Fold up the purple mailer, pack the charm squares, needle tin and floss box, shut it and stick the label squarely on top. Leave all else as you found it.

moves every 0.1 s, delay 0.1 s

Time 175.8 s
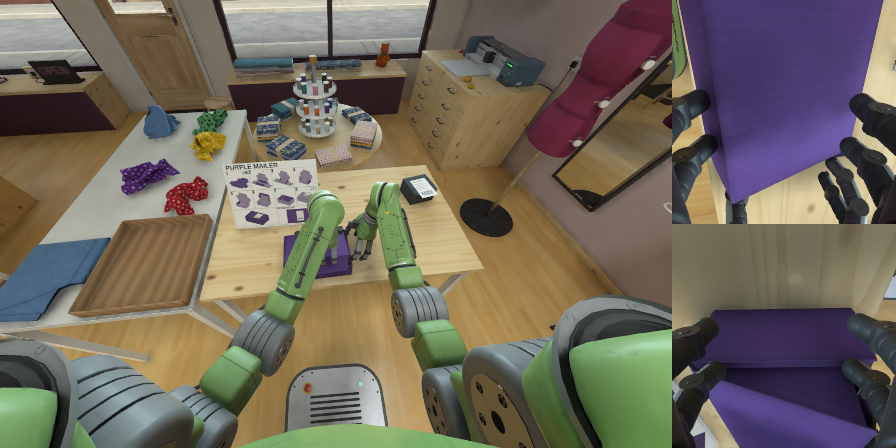C552 R516671356471596496514500401089t518447647i518552647m482553647r482446647e543621283 L491661349497598520487479597096t518553646i518441646m482441646r482553647e463623269

L499516501496500499500i500509501m500509501
L499513501494500499500i500510501m500511501
L499509501493500499500i500511501m500512501
Rr500510501 L499507499494500499500i500512501m500513501
L499505498495500499500i500512502m500513502
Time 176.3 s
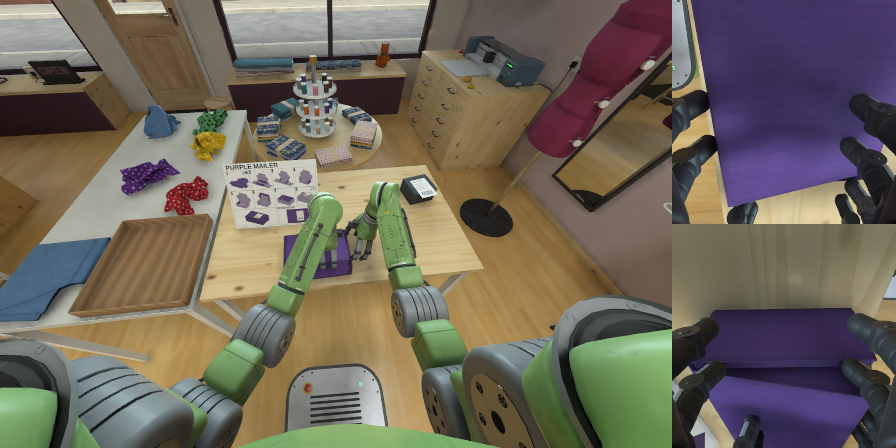C552 R516671356471596496514500401089t518447647i518552647m482553647r482446647e543621284 L491668348499600509487491599095t518553646i518442645m482442645r482553647e463622273

L500504496495500499500i500512502m500512502
L500503494496500499500i500509501m500510501r500497500
Rm500490501r500510500 L501501487497500500500t500494501i500511501m500511501r500488501
Rr500510500 L502498479497500500500r500486501
L502498474497500500500t500492501i500507500m500507500r500486501
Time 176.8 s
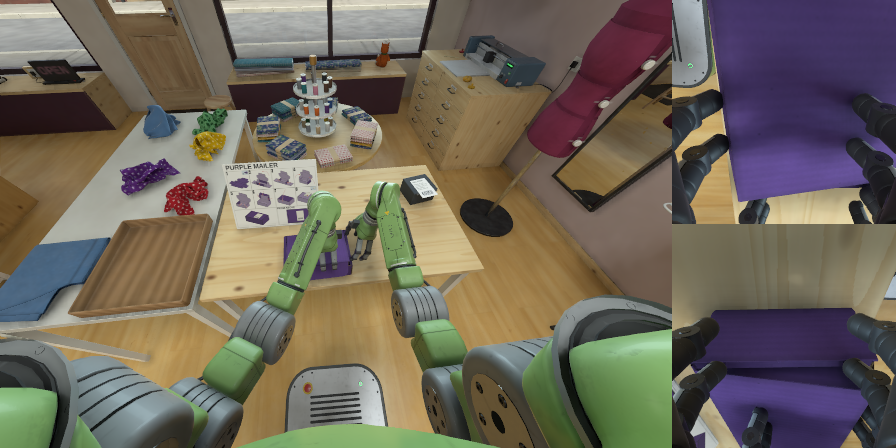C552 R516671356471596496514500401089t518447647i518552647m482554647r482447647e543621283 L492668344500600503487497599086t518554646i518452647m482452647r482556646e463621272

L502500474496500500500t500495500
L503503476496500500500t500498500i500499500m500499500r500496501
Rm500488502 L503506480496500499500t500503500i500492500m500492500r500504500
Rr500510502 L501508485495500499500t500507499i500489499m500489499r500510499
L500509489i500491499m500491499r500509499
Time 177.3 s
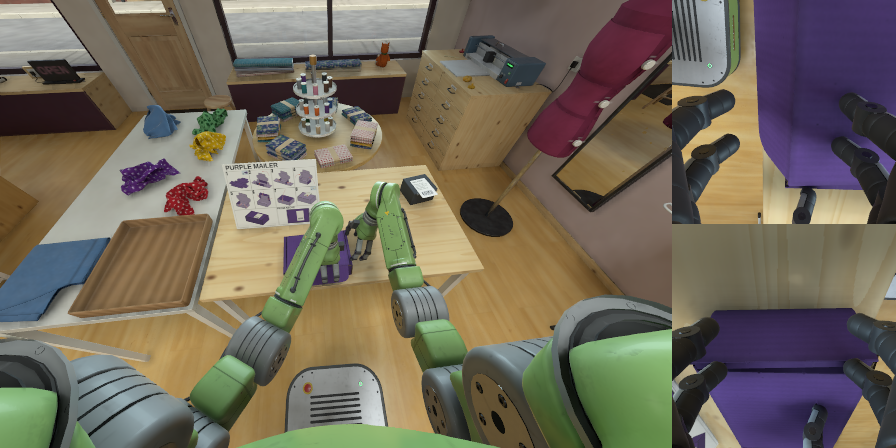C552 R516671356471596496514500401089t518447647i518552647m482554646r482447646e543621283 L493668332501600498486502599078t518548647i518454647m482454647r482550647e461622264

Rm500488502 Lr500505500
R499500501500500500500 L499500501500500500500t500501500
Lr500500501
R499501501 Lr500499501
Rm500499500r500503500 Lt500499500r500498501
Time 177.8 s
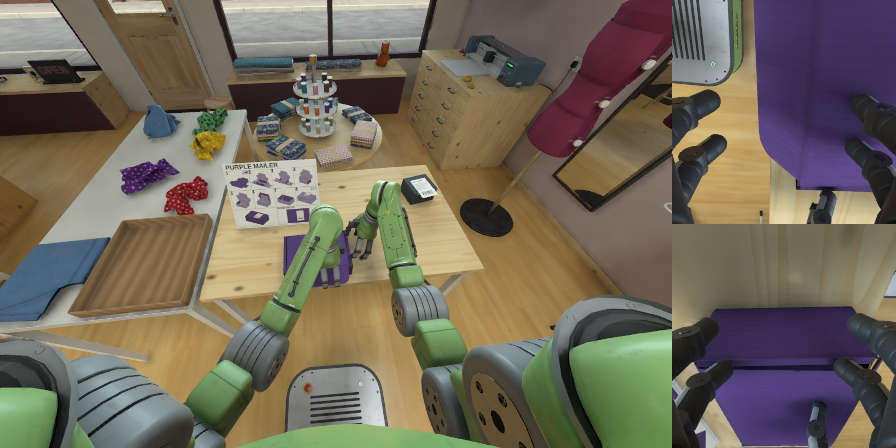C552 R516671356471595496514500401089t518447647i518552647m482546648r482453647e543620283 L494668330501600498487502599090t518554646i518447646m482448646r482556646e461622263

Rm500501500r500501500
Rm500502500r500499500 Lr500498501
R500507496500500498500m500504500r500498500 L500504496498500500500
R500513493500501497500m500506500r500496500 L500508493496500501500r500496501
R500515492m500507500r500495500 L500510492
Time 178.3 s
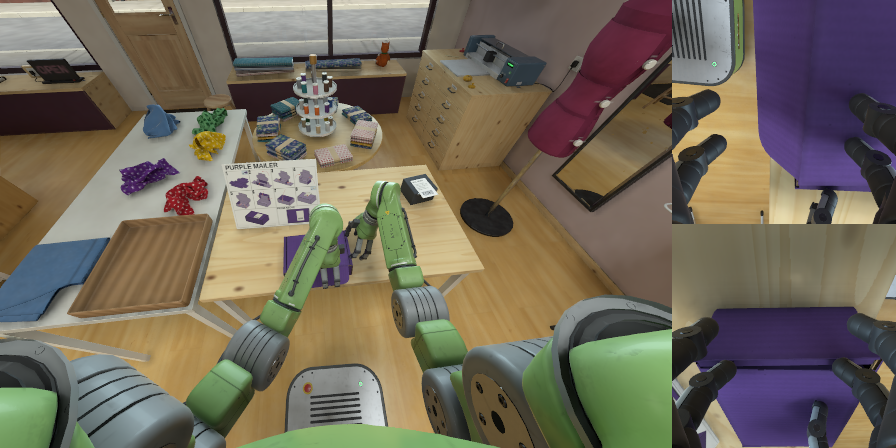C552 R516671356471596496514500401089t518447647i518552647m482546647r482454647e543621282 L494668330501600498486503599090t518553646i518447646m482448646r482557646e461622263

Rm500510500r500495500 Lr500492501
R500515496m500513501r500496500 Lr500489502
Rm500516501r500496500 Lt500497501r500486502
Rm500518501r500495500 Lt500497501r500485502
Rm500519500r500494500 Lt500496501r500483502
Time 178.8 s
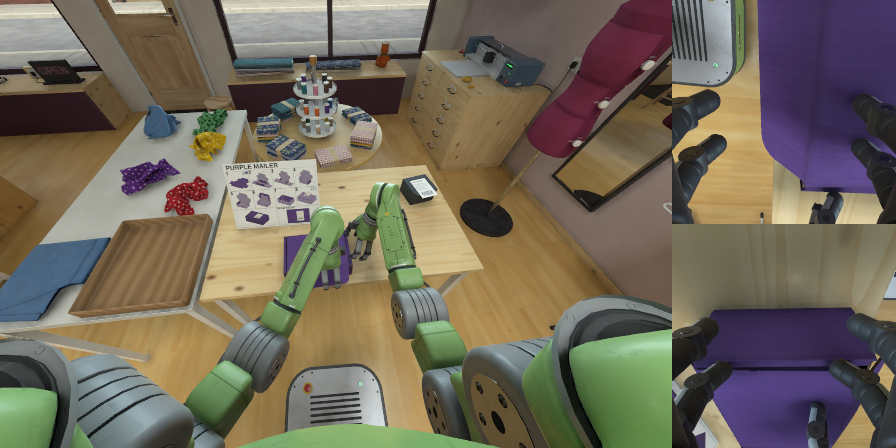C552 R516671356471596497513501401089t518447647i518552647m482543646r482451647e543621283 L494669329500600498486502599092t518555646i518447646m482448646r482561646e461622263

Rm500521500r500493500 Lr500483502
Rm500523500 Lt500496501r500482502
Rm500524499r500492500 Lr500481502
Rm500525499r500492500 Lt500496501r500481501
Rm500526498 Lt500498501i500498500m500497500r500482502
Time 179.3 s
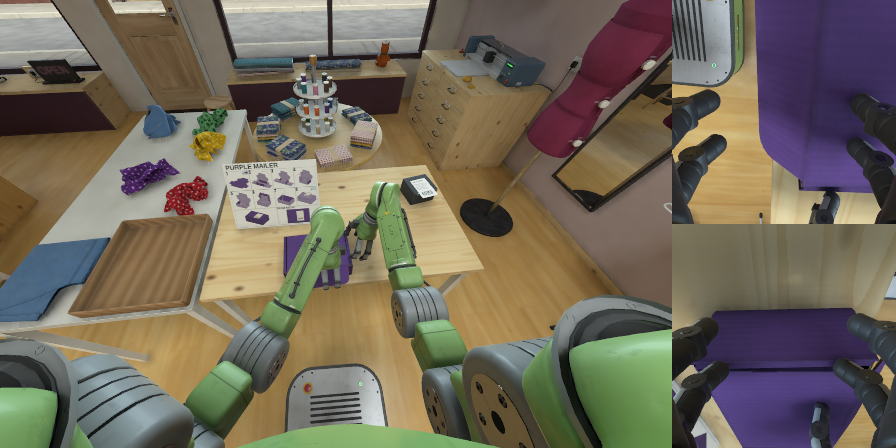C552 R516671356472596496513500401089t518447647i518552647m482547646r482448647e543621283 L494669329500600498486502599090t518554647i518447646m482448646r482558646e461622263

Rm500524498r500493500 L499500496t500502501i500495500m500494500r500486502
Rm500521498 L499487496t500503500i500495500
L500472496499501500500t500504500m500497500r500491502
Rm500499500 L501460496505500500500t500503499r500499501
Rm500494501r500498502e498502501 L501458493510500501500r500503500e497483484
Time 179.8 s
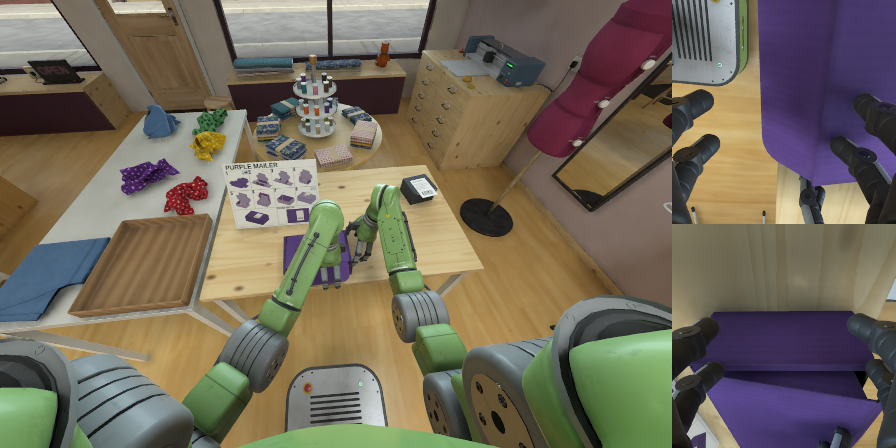C552 R516672356471596499513503401089t518447647i518552647m482571645r482444645e543622281 L494661328500600498487502599098t519557647i518443646m482442646r482545648e461619263

Rm500490501 L500457492514500502500r500506500
Rm500487502r500499502 L499464501516500503500r500510499
Rm500485502 L497475516516500503500r500510498
Rm500483502r500501502 L497487520512500502500
Rm500481502r500503502 L498496512r500504499
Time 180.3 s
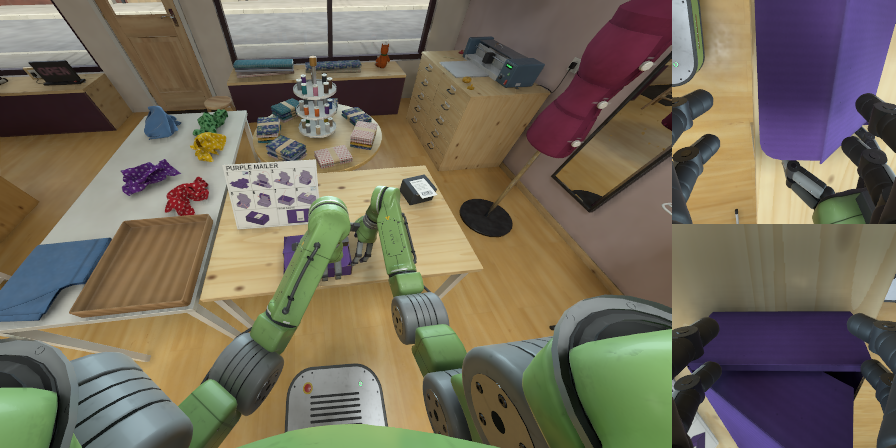C552 R516673356472596499513503401089t518447647i518552647m482567644r482442646e543623282 L494644331496597524487475596099t519558646i518442646m482442646r482555647e460617257

Rm500481502r500506502 L499500504
R499511498m500480502r500508502
Rm500478503r500510502
Rm500477503r500512502
Rm500475503r500514502
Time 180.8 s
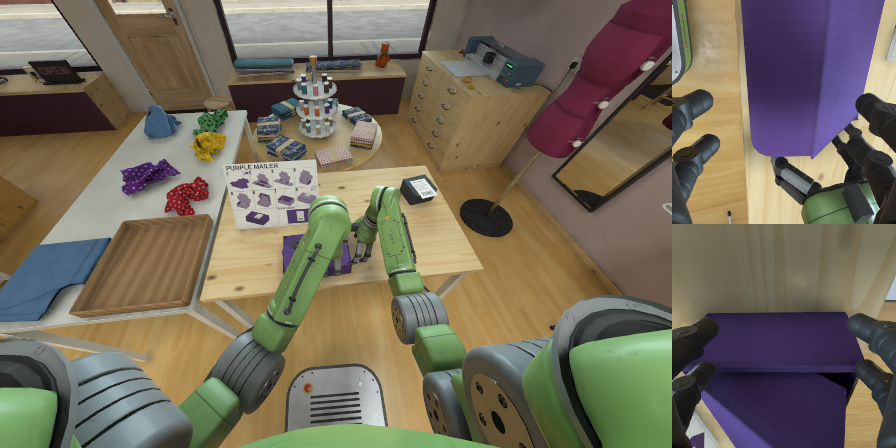C552 R516673355471596499514503401089t518447647i518552647m482562645r482438646e543623281 L494643332496596527487473595099t519558646i518442646m482442646r482558647e460618257

Rm500474502r500516502 L500502502
Rm500472502r500518502
Rm500470502r500520502
Rm500469502r500522502
Rm500467501r500524502
Rm500465501r500525502
Rm500463501r500527502
Rm500462500r500528502
Rm500460500r500529502
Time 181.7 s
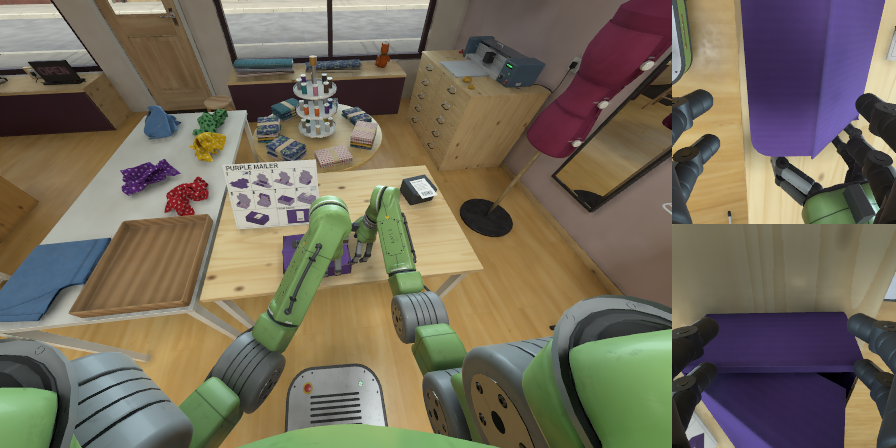C552 R516673355471596498513502401089t518447647i518552647m482561645r482440645e543623281 L494643332496596527487473595099t519558646i518442646m482442646r482558647e460618257

Rm500459499r500530501
Rm500458499r500530501
Rm500456498r500531501
Rm500493500r500496501
Rm500522502r500482500
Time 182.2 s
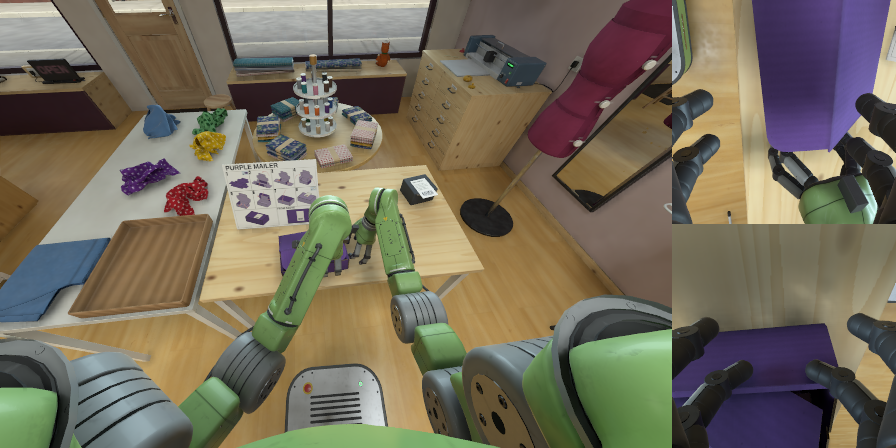C552 R516676354473596496513500401089t518447647i518552647m482522645r482469647e543623280 L494643331496596526487473596099t519558646i518442646m482442646r482558647e461618255

Rm500530502r500480500
Rm500524500
Rm500513499r500494499
Rm500507499
R498495502500499500500m500503500 L497500506t500495500i500505500m500505500r500495500
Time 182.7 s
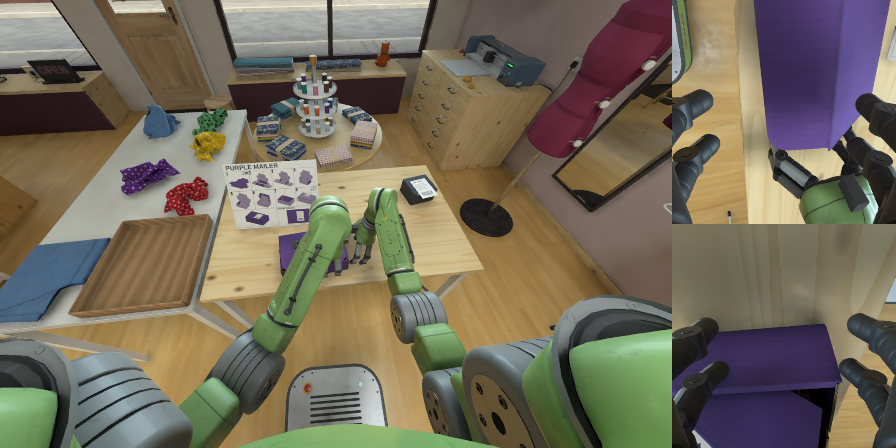C552 R516675354473596496513500401089t518447647i518552647m482552647r482448647e543623281 L494643331496596527487473595099t519558646i518442646m482442646r482558647e461618256

R496485505500498500500m500501500 L492500518500498500500t500491501i500512501m500512501r500488501
R492482509500497500500 L489499528500496500500t500498500i500502500m500502500r500499500
R488491514500495500500 L487498532501495500500t500497500i500508500m500507500r500493500
R488503514500495500500 L489500526501496499500t500486499i500523498m500523498r500477498
R493511508 L493505514t500501500i500498500m500498500r500501500
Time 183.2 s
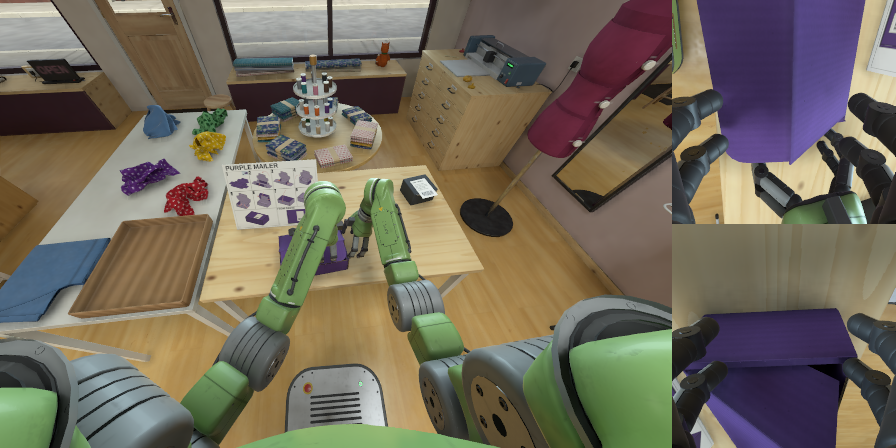C552 R513671359474596495519500402089t518447647i518552647m482554647r482447646e541620285 L489643343495596526482473595084t518551647i518451647m482451647r482550647e462616263

R497511500 L498509502501499500500t500505500r500508500
R499511496m500497501 L500511497
Rm500496501r500498501 L501515495
R499510497 L501518495
Rm500497502r500499501 L500522495
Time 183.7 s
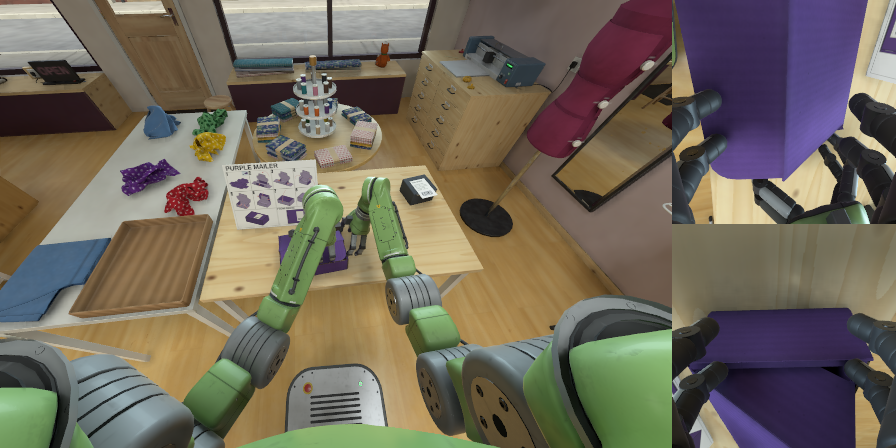C552 R511672361473596495520500402089t518447647i518552647m482555646r482447646e540619289 L489649344495596527481473594089t518553647i518448647m482448647r482552647e462619265

Rm500496502 L500523496499500499500
L499523498498500499500
Rm500495502r500498501 L499519503
L497515509
Rm500495502r500498501 L496510513499500500500
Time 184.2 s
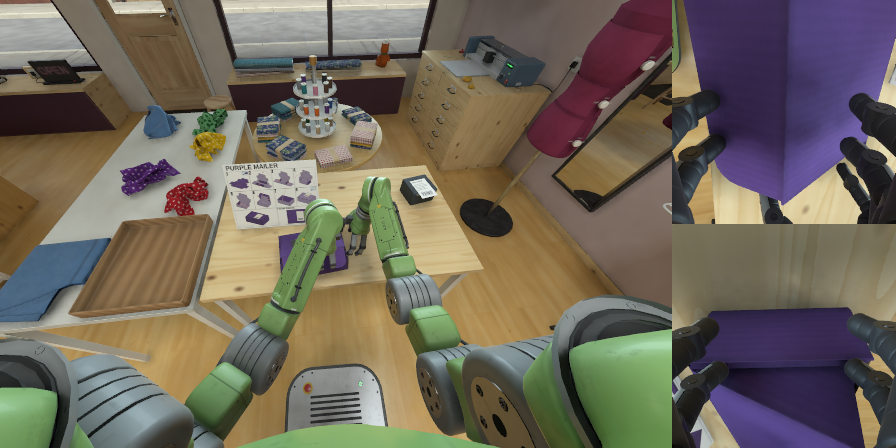C552 R511672361472596494520500402089t518447647i518552647m482555646r482448646e540619289 L489660344495597525480475595091t518553647i518447647m482446647r482553647e461623263

Rm500494502 L497506513
Rr500498501 L498502508
Lm500502500
Rr500497501
Rm500493502 Li500502500
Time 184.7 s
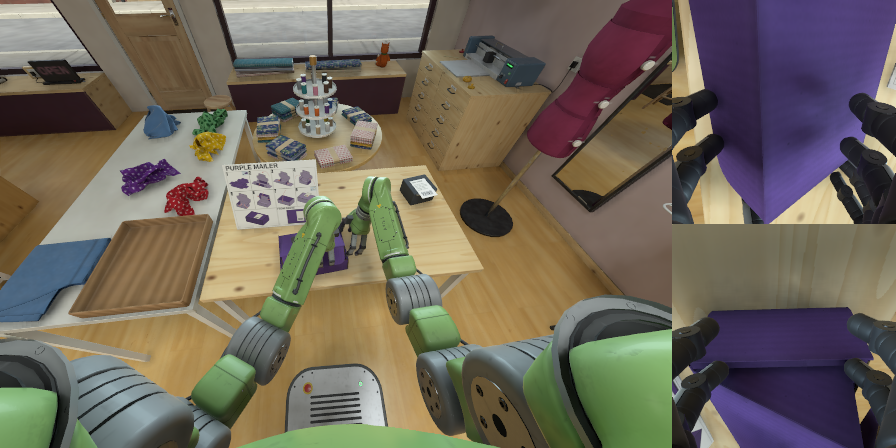C552 R511672361472596494520500402089t518447647i518552647m482555646r482448647e540619289 L488662348495597523480476595092t518553647i518446647m482446647r482553647e461623266

L499500503m500502500
L497499508i500502500m500503500
Rm500493501r500497500 L496500512i500503500
L496502513499500500500
Rm500493501 L497506511498500499500
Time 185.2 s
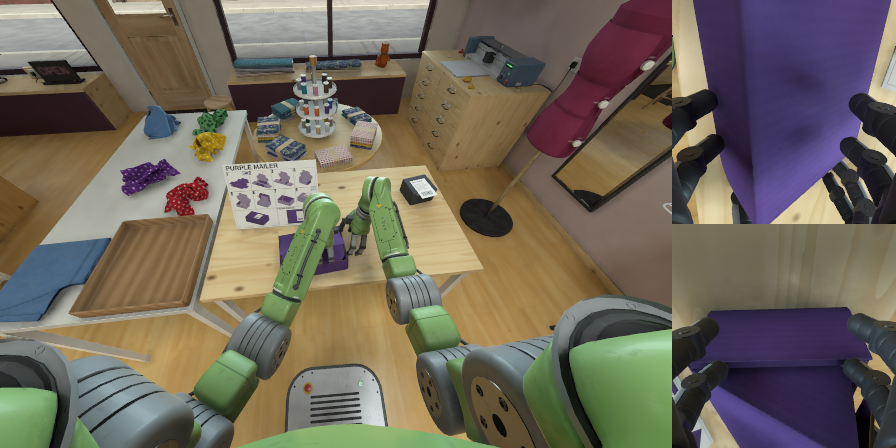C552 R511672361472596494520500402089t518447647i518552647m482554647r482447647e540619290 L487662351495597523480476595091t518553647i518446646m482446646r482553647e461622268

L498509507496500499500m500503500
L498511503496500499500
L499511501496500499500i500503501
Rm500492501 L499511500495500499500
L499510500493500498500m500503501
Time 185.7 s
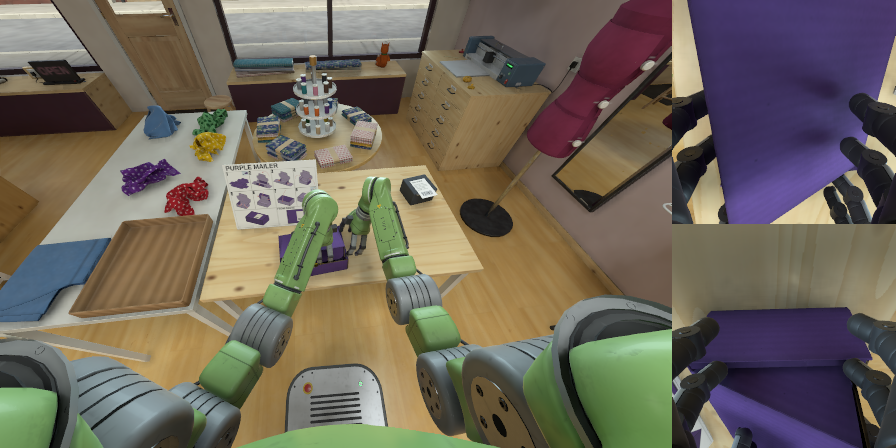C552 R511672361472596494520500402089t518447647i518552647m482554646r482447647e540619289 L487666353497599516480483597091t518553647i518446646m482447646r482553647e462621272

L499507500493500498500i500503500
L499504500
Rm500492502 Lt500499500i500504500m500504500
hold
L499504500
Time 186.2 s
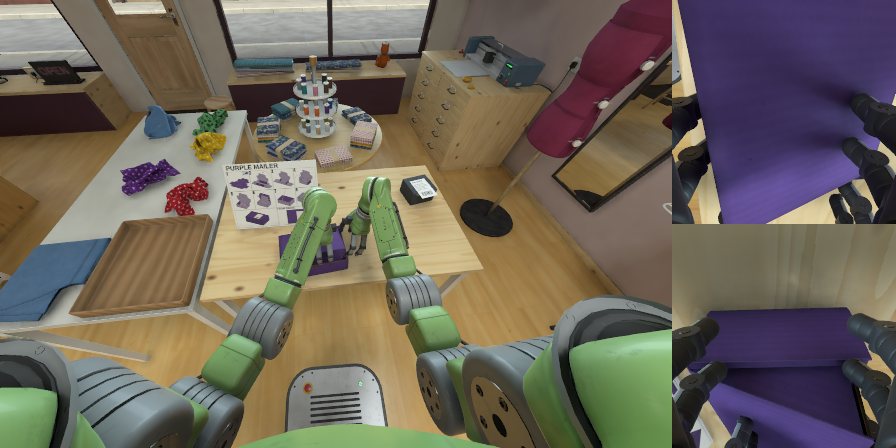C552 R511672361472596494520500402089t518447647i518552647m482553646r482446647e540619290 L487668353498599510480489597091t519554646i518447647m482447647r482554646e462620275

L499505500497500499500r500498500
L499507501494500499500t500498500
L499508501492500499500
L499509500492500499500r500498501
Rr500499500 L499509498493500499500
L499509495493501499500i500504500r500497502
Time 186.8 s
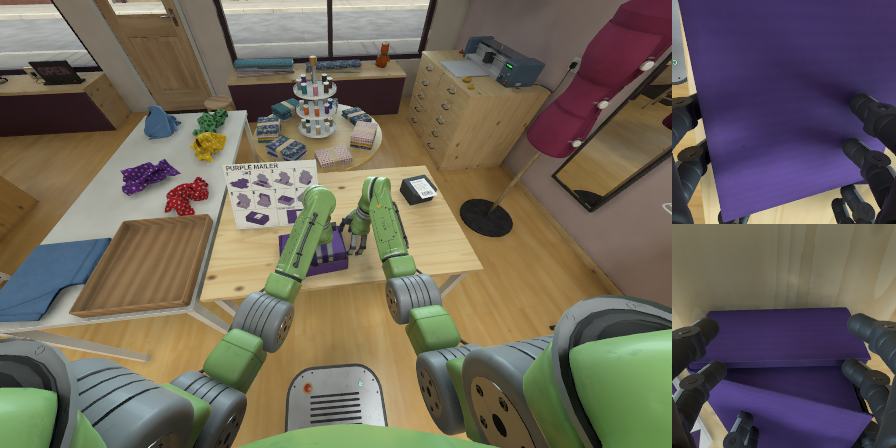C552 R511672361472596494520500402089t518447647i518552647m482553647r482446647e540619290 L487669353499600505480495598091t519553646i518447647m482447646r482554645e463618278

L500509493493501499500t500498501r500496502
L500509492493500499500r500494502
L502505487t500496501r500491502
Rr500499501 L503500477497500500500r500489502
L505497469t500496500i500499500m500500501r500490501e498507479
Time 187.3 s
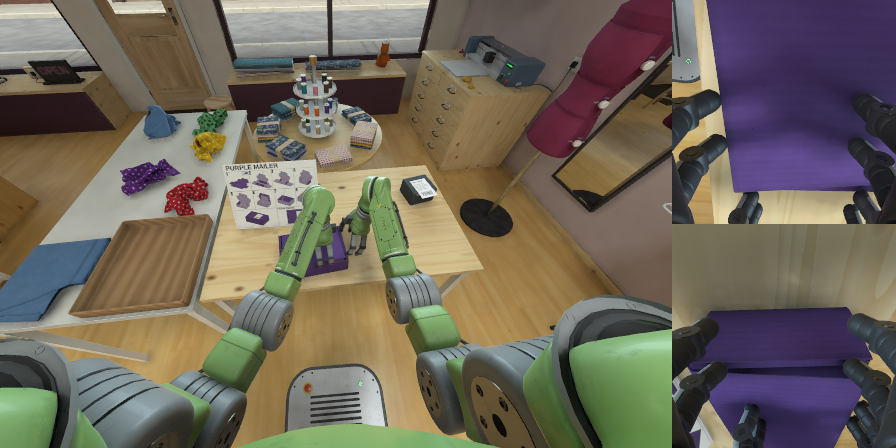C552 R511672361472596494520499402089t518447647i518552647m482554647r482447646e540619289 L488670349501600499479501598089t519554647i518449647m482449647r482558646e463617277

Rm500490502 L506499467497500500500t500499500m500498500r500491501
L505504472496500499500t500501500i500497500m500497500r500496500
L504508479496501499500t500502500r500501500
Rm500490501 L502510486r500501500
L501507493
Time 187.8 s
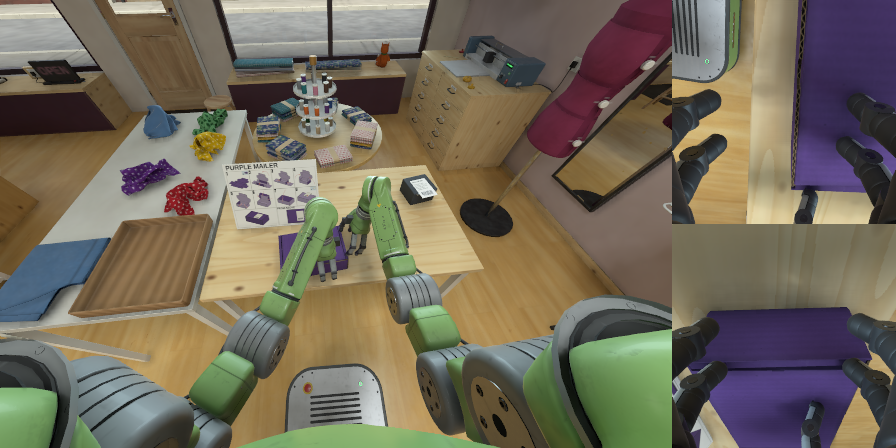C552 R511671361472596494520500402089t518447647i518552647m482554647r482447647e540619290 L490669335501600497480503598088t519552647i518448647m482447647r482550647e461620267

L500504497498500500500r500501500
hold
Lr500499500
R497502499502500498500t500505500i500496499m500492500r500505500 L498495500t500495500i500505500m500504500r500495500
R496483500505500498500t500510500i500491500m500488500r500510500 L496477501499500499500
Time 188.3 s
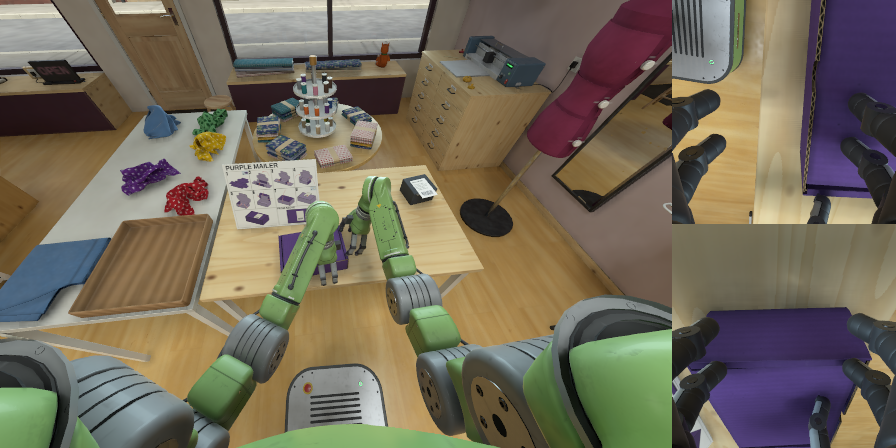C552 R511671361472596494520500402089t518447647i518552647m482553646r482447647e540619290 L491670334501600496480504598089t519553647i518447647m482447647r482553646e461620266

R493471503510501499500t500511500i500489500m500488500r500512500 L487465504501501498500i500505500m500504500r500495500
R492473505516502499500t500508500i500488500m500488500r500512500 L472469507504503496500i500505500m500505500r500495500
R492486505519502499500t500505500i500488500m500488500r500512500 L460481509506505495500i500505500r500495500
R491494506520502500500t500504500i500488500m500488500r500512500 L454488512507505495500t500498500i500505500m500505500r500495500
R490498508521502500500t500506500i500490500m500495500r500511500 L454492514507505494500t500497500i500505500m500505500r500495500
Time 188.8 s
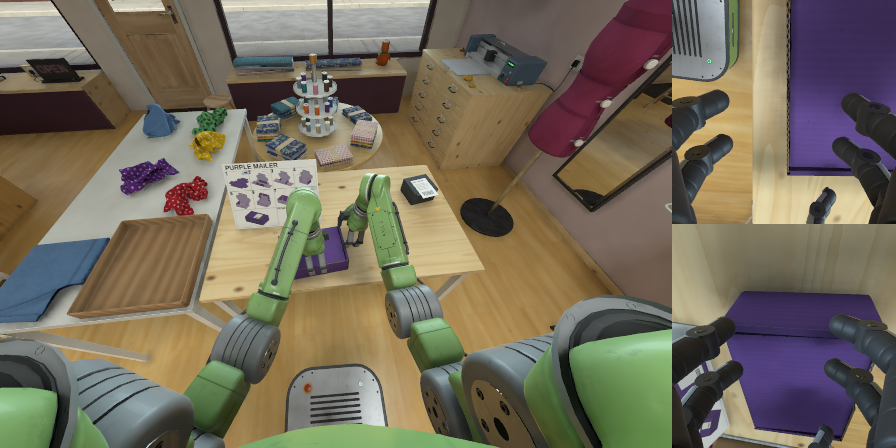C552 R509662363474596514518519403062t518459647i518538647m482537647r482461647e540621281 L481658336506600500484501599077t519548647i518454647m482453647r482546647e457617264

R491500509521502500500t500511500i500495500m500495500r500505500 L453494515508505494500t500497500i500505500m500505500r500495500
R491499510520502500500t500502499i500496499m500496499r500503499 L454494515508505494500t500497500i500505500m500505500r500495500
R491499509520501500500t500512497i500481495m500479495r500519495 L453493515508504495500t500496500i500505500m500505500r500495500
R491499508521501500500t500504500i500499500m500499500r500502500 L462493511506503496500t500496500i500505500m500505500r500495500
R491499508521502500500t500511498i500487497m500488497r500513497 L480496505503502498500t500495500i500505500m500505500r500495500
